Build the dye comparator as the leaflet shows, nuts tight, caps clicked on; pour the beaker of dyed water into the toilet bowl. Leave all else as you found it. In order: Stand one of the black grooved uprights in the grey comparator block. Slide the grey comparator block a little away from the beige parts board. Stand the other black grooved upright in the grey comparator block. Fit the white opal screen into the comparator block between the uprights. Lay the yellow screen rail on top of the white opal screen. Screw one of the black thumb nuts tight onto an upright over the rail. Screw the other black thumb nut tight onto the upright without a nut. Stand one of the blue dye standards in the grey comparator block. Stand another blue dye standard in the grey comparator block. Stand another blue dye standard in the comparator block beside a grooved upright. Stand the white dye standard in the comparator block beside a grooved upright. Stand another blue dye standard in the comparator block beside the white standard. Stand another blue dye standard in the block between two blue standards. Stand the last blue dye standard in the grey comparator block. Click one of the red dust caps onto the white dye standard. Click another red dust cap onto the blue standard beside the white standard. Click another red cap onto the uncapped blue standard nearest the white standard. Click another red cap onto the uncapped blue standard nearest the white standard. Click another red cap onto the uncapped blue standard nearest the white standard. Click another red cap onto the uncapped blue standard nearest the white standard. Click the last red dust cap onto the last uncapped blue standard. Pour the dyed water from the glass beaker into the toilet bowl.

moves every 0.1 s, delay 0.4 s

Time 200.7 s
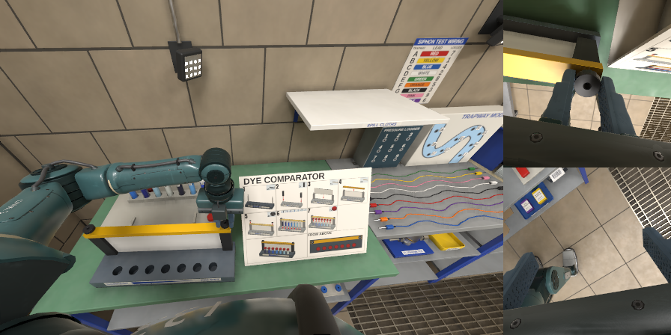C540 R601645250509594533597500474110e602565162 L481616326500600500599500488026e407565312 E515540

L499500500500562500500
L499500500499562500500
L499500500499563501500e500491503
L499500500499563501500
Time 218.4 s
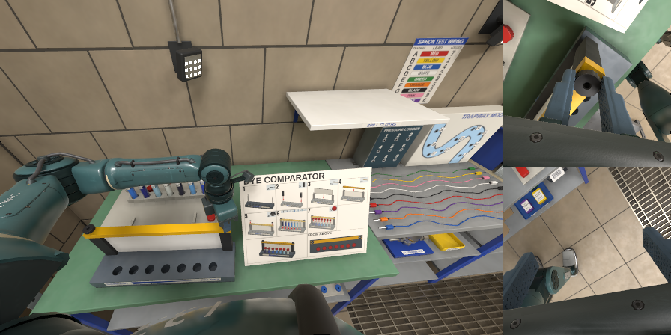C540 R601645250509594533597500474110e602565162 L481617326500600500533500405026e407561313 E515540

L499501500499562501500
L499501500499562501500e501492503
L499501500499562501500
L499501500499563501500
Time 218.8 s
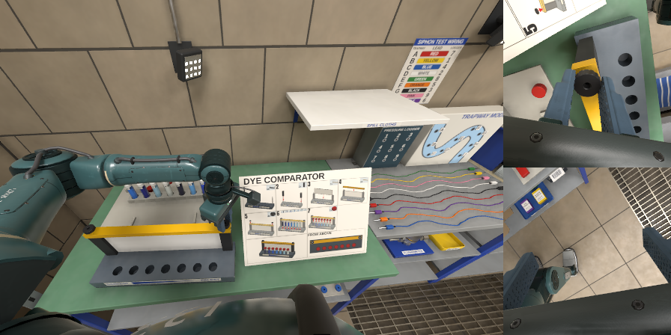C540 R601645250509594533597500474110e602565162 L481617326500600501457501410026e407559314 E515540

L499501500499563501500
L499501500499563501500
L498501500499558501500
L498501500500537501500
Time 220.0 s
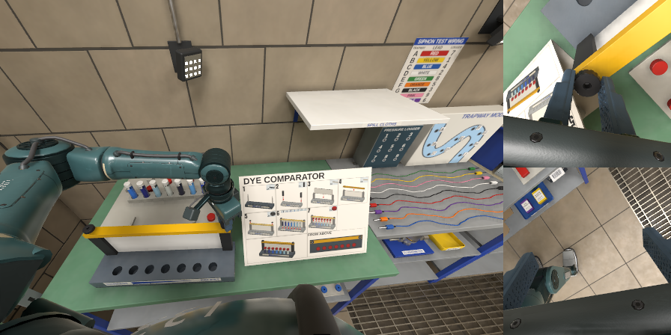C540 R601645250509594533597500474110e602565162 L481617326501600500437501578026e407554315 E515540

L501499500500475500500e501498501
L501500500501454500500
L501500500501442500500
L500500500501439500500
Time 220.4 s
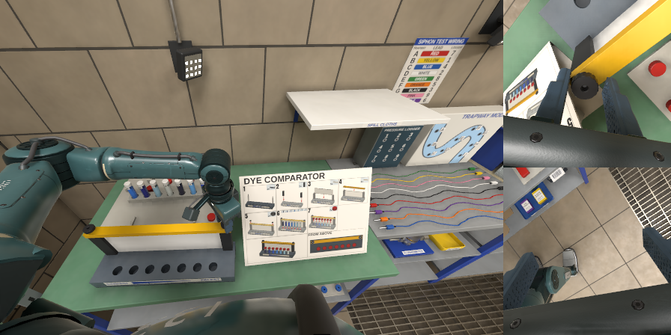C540 R601645250509594533597500474110e602565162 L481617326500600500437500578035e407554315 E515540

L500500500501439500500
L500500500500439500500
L500500500500439500500e500503499
L500500500501439500500
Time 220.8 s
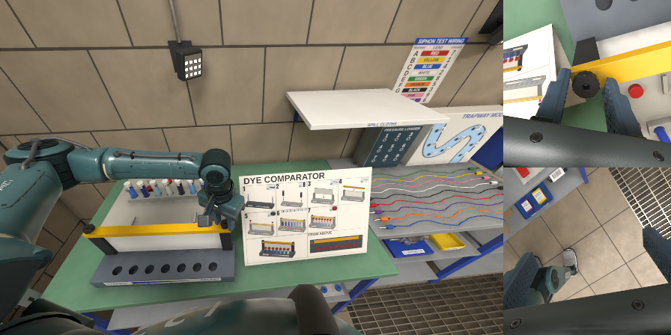C540 R601645250509594533597500474110e602565162 L481617326500600500406500534035e407554315 E515540

L500500500501440500500
L500500500500439500500
L500500500500439500500
L500500500501439500500e501505499
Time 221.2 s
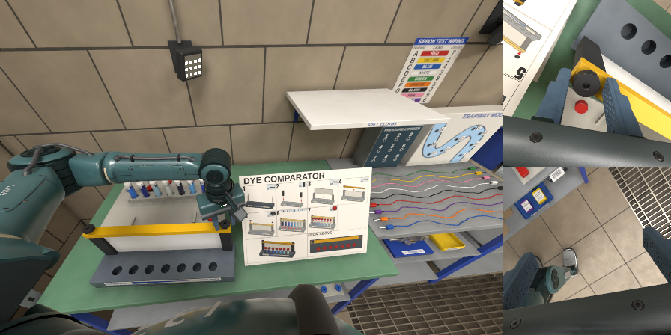C540 R601645250509594533597500474110e602565162 L481617326500600500409500459035e407557314 E515540

L500500500501440500500
L501500500501439500500
L500500500500439500500
L500500500500439500500e500504499
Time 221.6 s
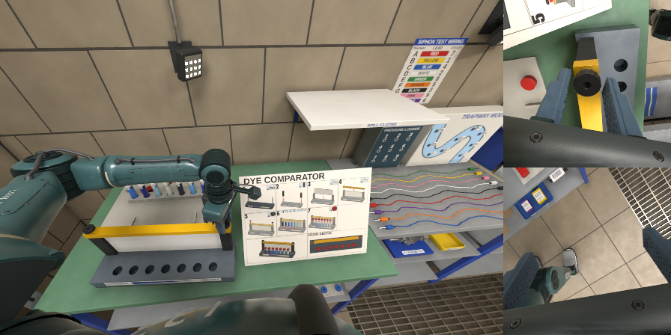C540 R601645250509594533597500474110e602565162 L481617326500600500484500401035e407560314 E515540

L500500500500439500500
L500500500501443500465
L500500500501463500500
hold
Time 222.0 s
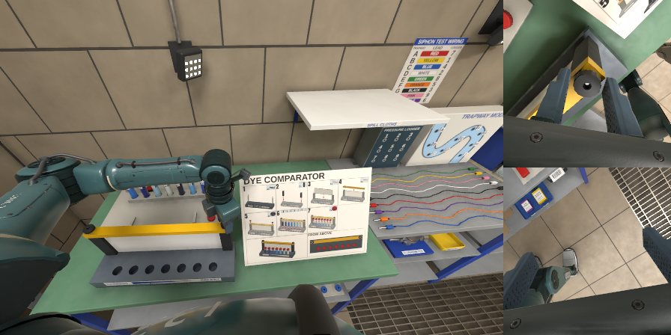C540 R601645250509594533597500474110e602565162 L481617326500600500565500424035e407563313 E515540

L500500500500498500500
L500500500500504500500
L500500500500523500500
L499500500499543500500
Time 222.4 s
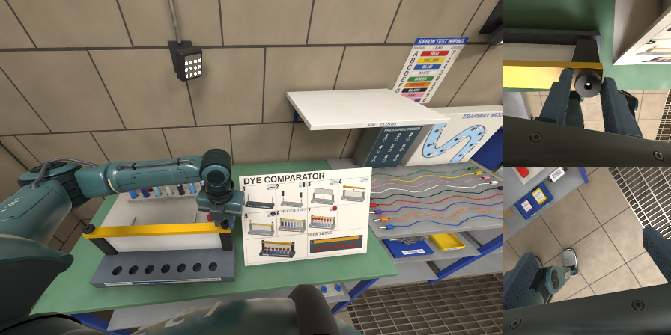C540 R601645250509594533597500474110e602565162 L481617326500600500599500488027e407565312 E515540

L499500500499553500500
L499500500499555500500
L500500500499556500500e499490503
L500500500499557500500
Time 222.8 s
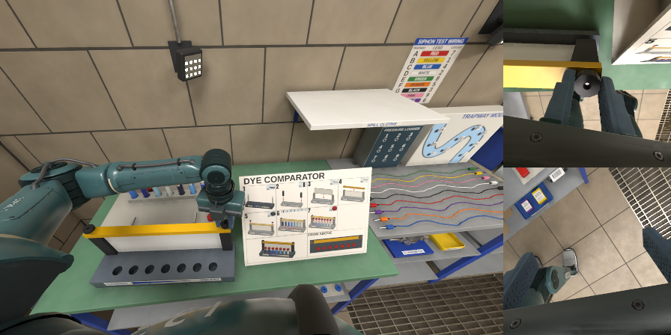C540 R601645250509594533597500474110e602565162 L481617326500600500597500478025e407564312 E515540

L500500500499557500500
L499500500499557500500
L499500500499557500500
L500500500500558500500
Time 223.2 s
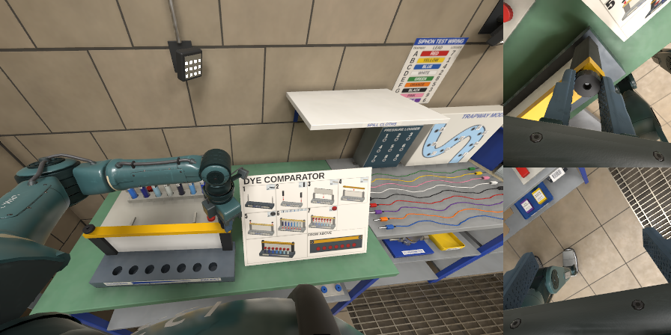C540 R601645250509594533597500474110e602565162 L481617326500600500554500416025e407562313 E515540

L501501500500558500500
L500501499499557500500
L500500499499557500500e502491503
L499500499500554501500
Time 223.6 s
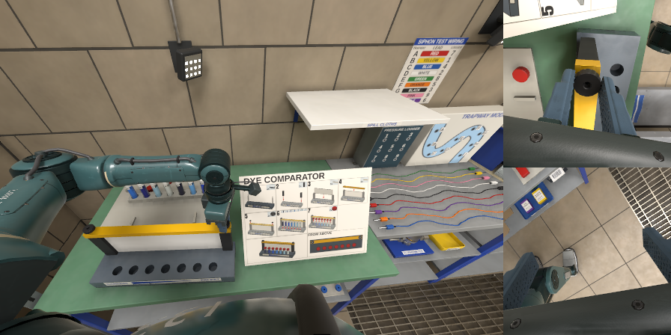C540 R601645250509594533597500474110e602565162 L481617326500600500478500402026e407559314 E515540

L499500499500535500500
L499500499499515500500
hold
hold
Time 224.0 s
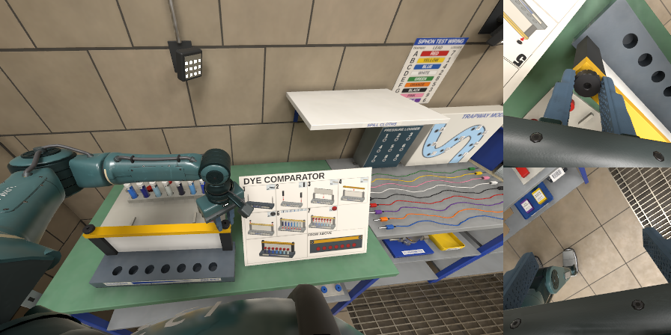C540 R601645250509594533597500474110e602565162 L481617326501600500414500448026e407557314 E515540

L499500500500524501500
L499500500500549501500
L499500499500560501500
L499500499499558500500
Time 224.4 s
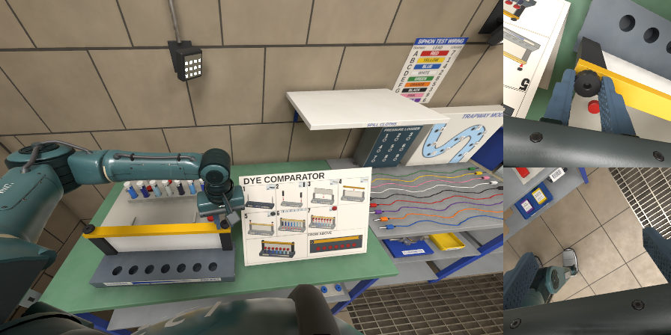C540 R601645250509594533597500474110e602565162 L481617326501600500403501477026e407556315 E515540

L499500500499538500500
L499500501500516500500
hold
hold
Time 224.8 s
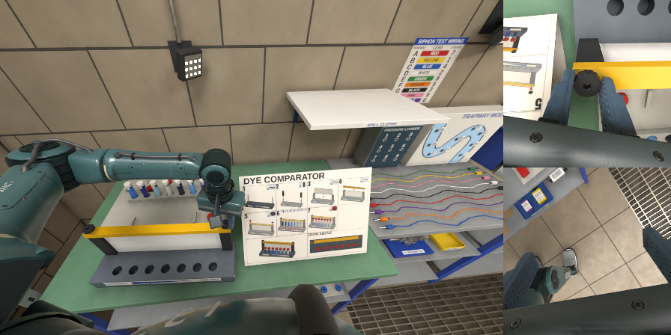C540 R601645250509594533597500474110e602565162 L481617326500600500405500530026e407555315 E515540

L499500500500501501510
L499500500500501501509
hold
hold
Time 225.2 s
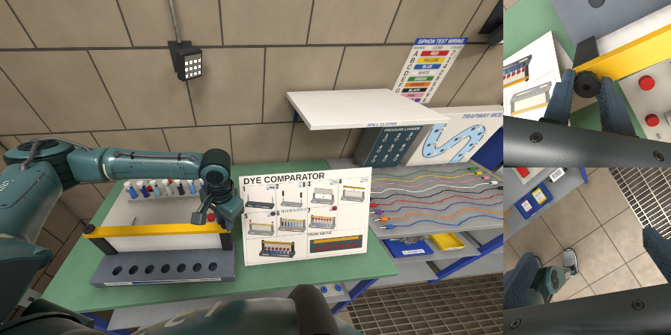C540 R601645250509594533597500474110e602565162 L481617326501600500419501559026e407554315 E515540

L500500500500496500500
L500500501501477500500
L500500501501455500500e498502499
L500500500501444500500
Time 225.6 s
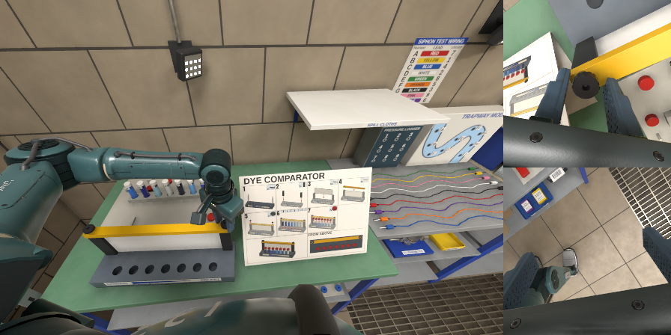C540 R601645250509594533597500474110e602565162 L481617325500600500420500560036e407554315 E515540

L500500500500442500500
L501500500500442500500
L501500500501441500500e499504499
L500499500501441500500
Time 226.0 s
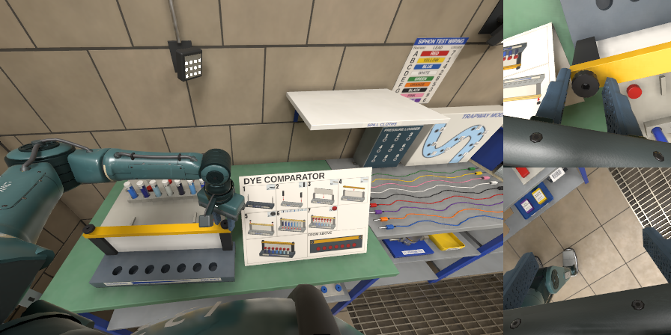C540 R601645250509594533597500474110e602565162 L481617326500600500405500532035e407555315 E515540

L500499500501441500500
L500500500501442500500
L501500501501446500465
L500500500500465500500e500501500
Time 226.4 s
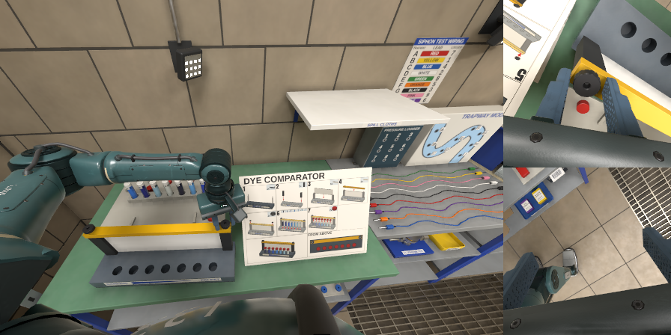C540 R601645250509594533597500474110e602565162 L481617326500600500413500452035e407557315 E515540

L500500500500486500500
hold
L500500501500503500500
L500500501500524500500
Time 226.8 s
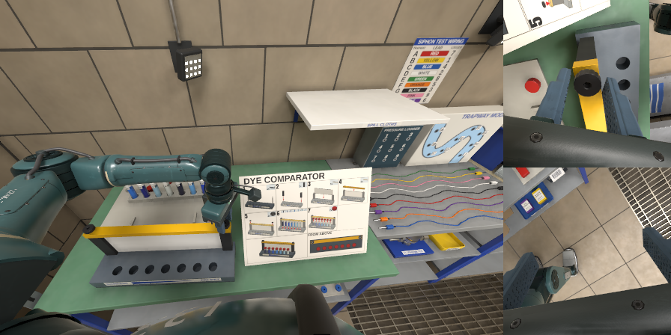C540 R601645250509594533597500474110e602565162 L481617326500600501476500403032e407560314 E515540

L500500501499547500500
L500500501499559500500
L500500501500557500500
L500500500500538500500
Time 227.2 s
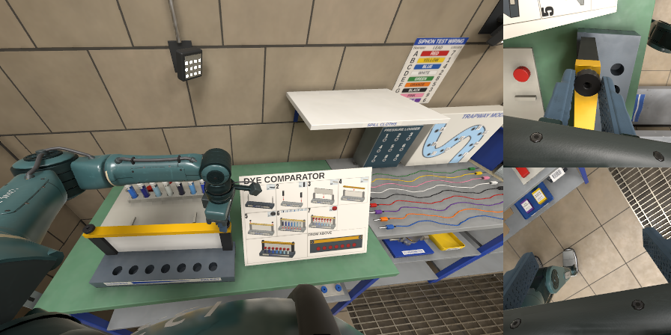C540 R601645250509594533597500474110e602565162 L481617326500600500487500401026e407559314 E515540

L500500500500516500500
hold
hold
L500500500500501500513
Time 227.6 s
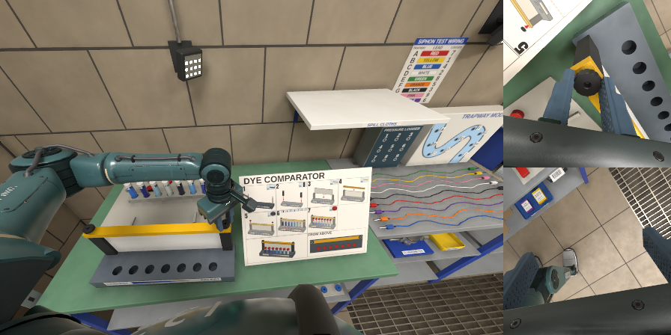C540 R601645250509594533597500474110e602565162 L481617326500600500425500434026e407557314 E515540

hold
hold
hold
L499498500
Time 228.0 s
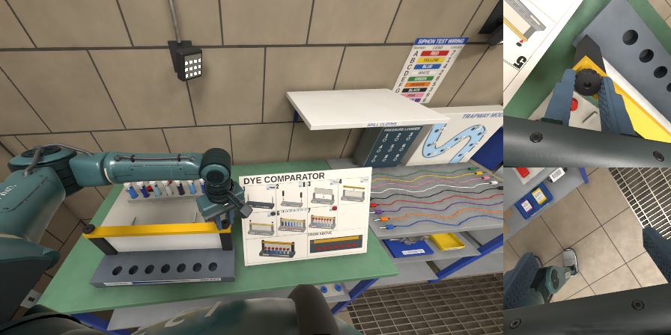C540 R601645250509594533597500474110e602565162 L481616326500600500417500444025e407557314 E515540

L497486502500497500500
L493475505500493500500
L483478511500483500500e486486494
L472489517500473500500
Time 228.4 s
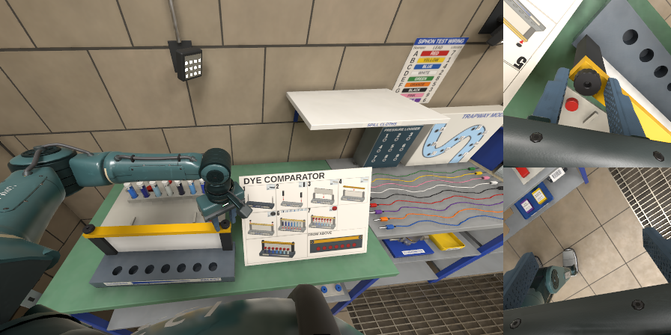C540 R601645250509594533597500474110e602565162 L481616326500600500416500445038e407557315 E515540

L466495522500468500500
L465496522500467500500
L466496522500467500500
L467496522500467500500
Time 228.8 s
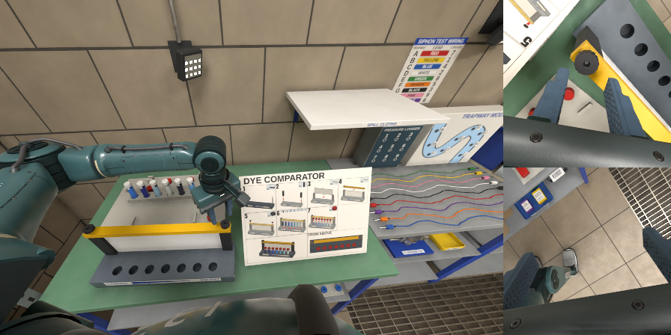C540 R601645250509594533597500474110e602565162 L477609328500600500423500436038e404554313 E515540

L470498523500467500500
L473501524500467500500
L478504526500467501500
L482506527500468501500
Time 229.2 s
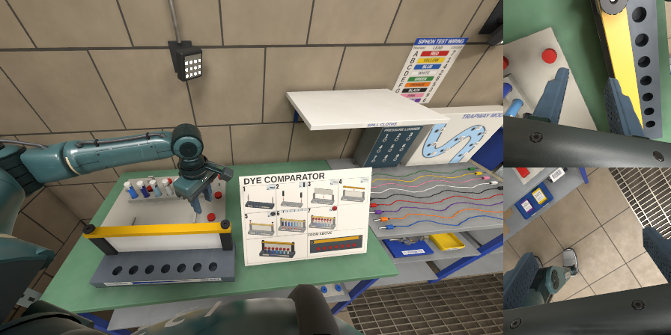C540 R601645250509594533597500474110e602565162 L463607337500600500461500408038e395551307 E515540

L485507528501468500500e504499504
L487509529501468500500
L490511529501467500500
L492513530501467501500
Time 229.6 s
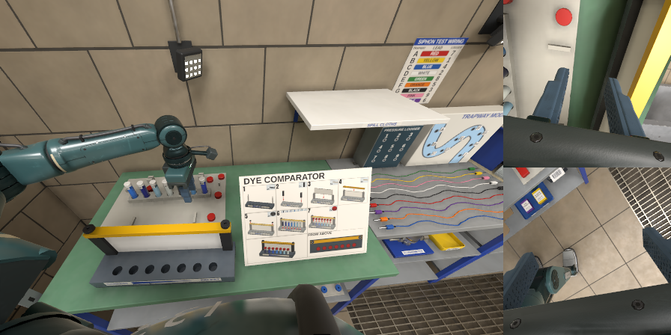C540 R601645250509594533597500474110e602565162 L452607347500600500508500400038e391551303 E515540

L494514531501468501500
L497514532501468500500
L498516532501467500500
L499517532501467500500
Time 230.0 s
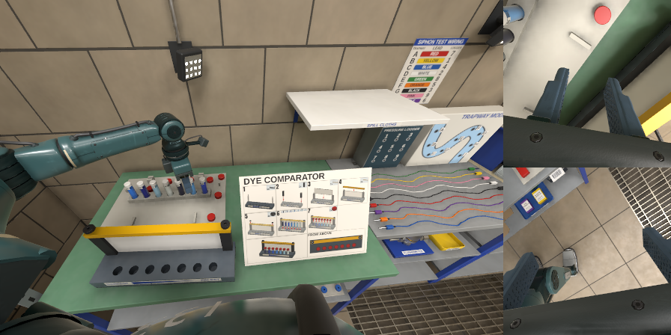C540 R601645250509594533597500474110e602565162 L446611357500600500547500412038e394552306 E515540

L501518533501468500500e528507517
L503518534501468500500e532506517
L504518534501467501500
L504518532501469501500
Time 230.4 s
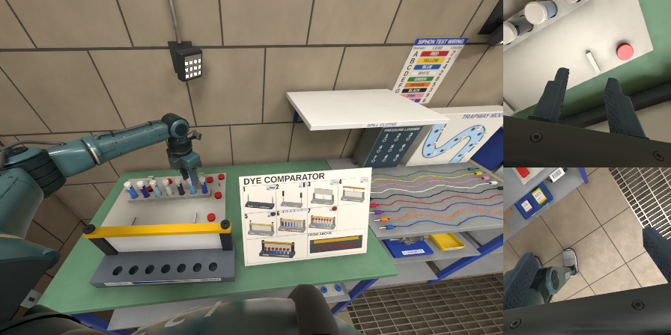C540 R601645250509594533597500474110e602565162 L444617372500600500585500448038e401555311 E515540

L503511521501481500500
L501504508501493500500
hold
L500500500
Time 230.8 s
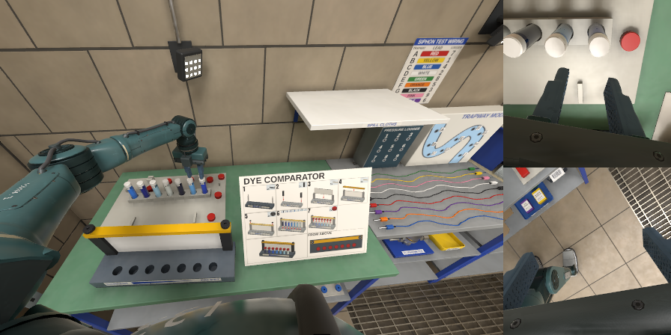C540 R601645250509594533597500474110e602565162 L445625386500600500600500493038e415558318 E515540

L501502500
L504511500
L506520499500500500500
L505524499
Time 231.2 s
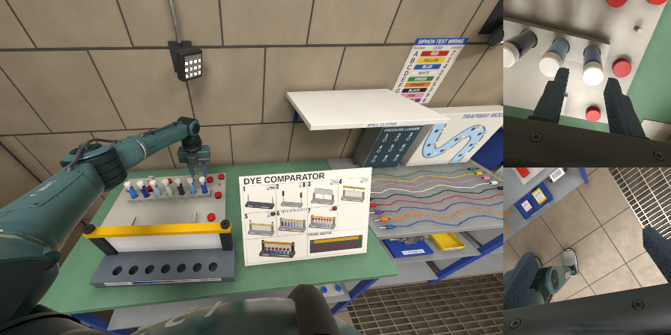C540 R601645250509594533597500474110e602565162 L445628391500600500599500510038e422560321 E515540

L503521500
L501513500
hold
hold
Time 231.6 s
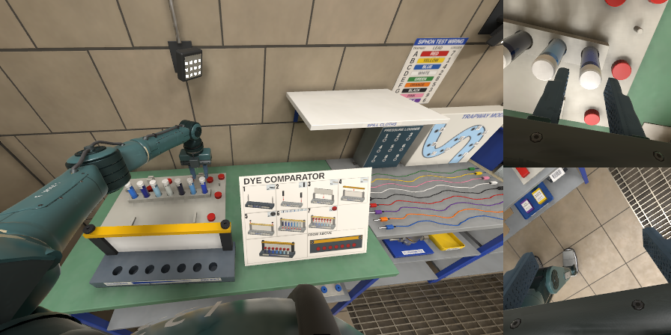C540 R601645250509594533597500474110e602565162 L447632391500600500599500510038e424562321 E515540

L500500500500500500462
hold
hold
hold
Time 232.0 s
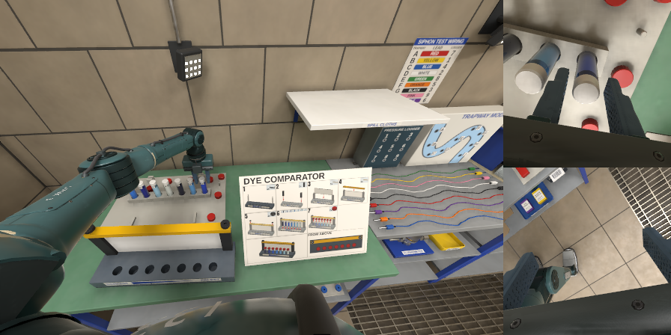C540 R601645250509594533597500474110e602565162 L447638391500600500599500510038e427564321 E515540

hold
hold
L500483500
L499465499
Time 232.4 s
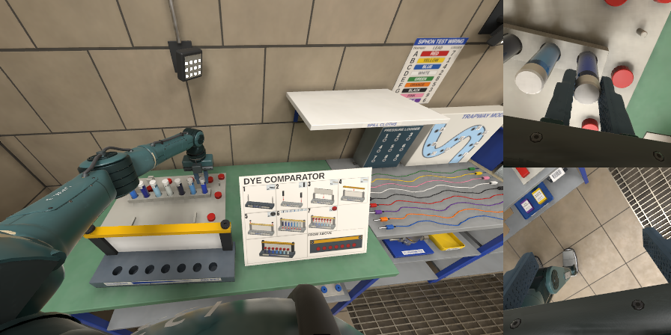C540 R601645250509594533597500474110e602565162 L447638391500600500599500510024e427564321 E515540

L497451496e475477498
L496448490e471475495
L493449480
L490454471
